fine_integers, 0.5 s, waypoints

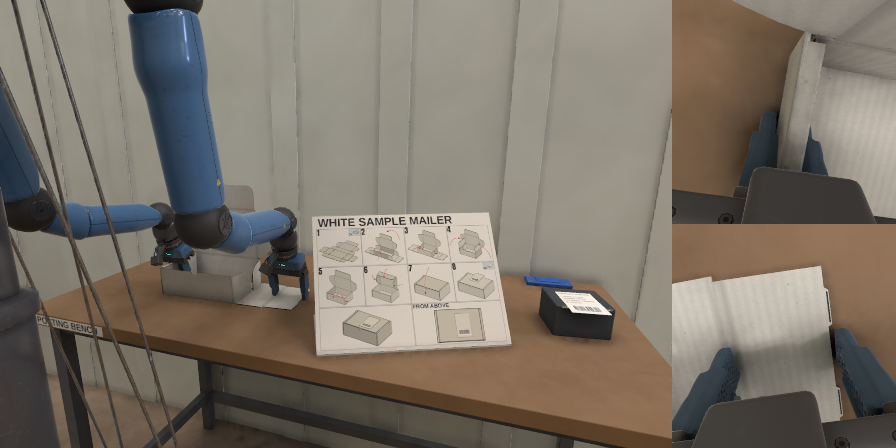R 496 -237 867, 26 2 -97, -5 -100 -4, 79. L 528 121 871, 35 -2 -94, -6 -100 0, 14. Base. Camera -477 -611 1296, 95 23 -22, 24 -97 -1
49609,-23686,86674,-30854,887,-4063,7941,52817,12114,87058,30812,-1013,5610,1382,0,0,0

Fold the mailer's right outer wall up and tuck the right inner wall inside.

49858,-22865,86733,-31452,1059,-4109,8004,52702,12098,86124,30710,-1025,5946,1154,1,3,-1
